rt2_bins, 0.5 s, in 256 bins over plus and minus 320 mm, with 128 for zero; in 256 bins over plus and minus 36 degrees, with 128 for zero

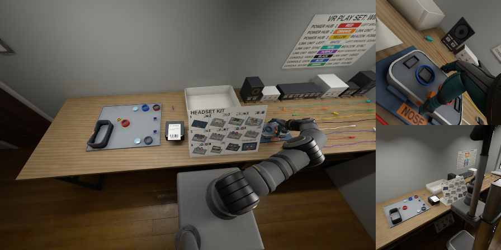R 429 -452 824, -1 4 -100, 100 1 -1, 81, tips 13 -13 102, 18 93 102, 3 92 105. Base. Head -5 55. Camera 11 151 1540, 57 -5 -82, -9 -100 0

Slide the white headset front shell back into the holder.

0 128 128 130 128 128 128 0 128 124 127 128 133 125 128 132 126 128 128 128 128 128
